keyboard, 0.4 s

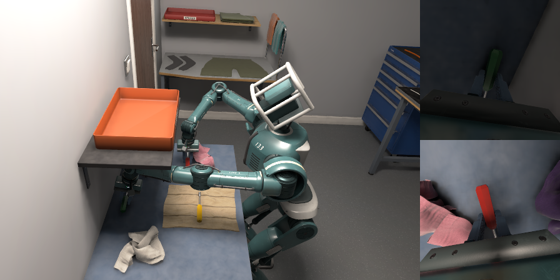R -62 1011 1291, 0 100 0, -100 0 -6, 24. L -321 1008 978, -23 97 -2, -97 -24 -6, 24. Base. Camera 1028, 3 56 83, 100 -6 0

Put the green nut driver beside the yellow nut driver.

R> r4 x24 L> d9 r9 x24
